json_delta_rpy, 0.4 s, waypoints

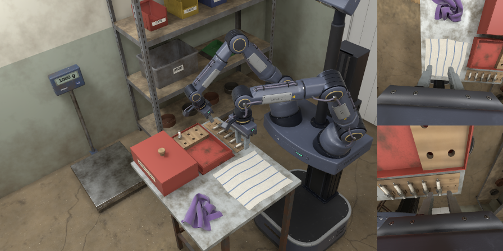R 374 -382 94, -38 0 -93, 0 -100 0, 30. L 514 37 309, 0 0 -100, 0 -100 0, 36. Base. Camera 1198 813 1301, -38 -66 -65, -82 57 -9

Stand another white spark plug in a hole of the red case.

{"right": {"position": {"x": -29.7, "y": 6.0, "z": -38.3}, "rotation": {"roll": 0.0, "pitch": 22.5, "yaw": 0.3}}, "left": {"position": {"x": 0.6, "y": -0.1, "z": -0.3}}, "base": {"forward": 0.2, "left": 0.2, "turn_left": 0.0}}
